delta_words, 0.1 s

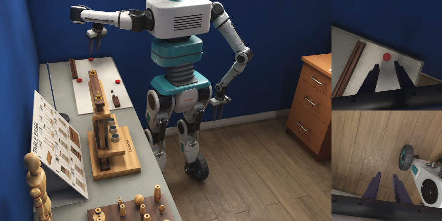R 397 1261 1883, 0 100 0, -89 0 -45, 36. L -464 831 2031, -28 93 25, 67 0 74, 46. Base. Camera 1728, 1 54 84, 100 -3 0

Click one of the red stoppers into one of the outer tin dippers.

R right 0 L left 20 down 23 away 20 tipaway 0 B500500500
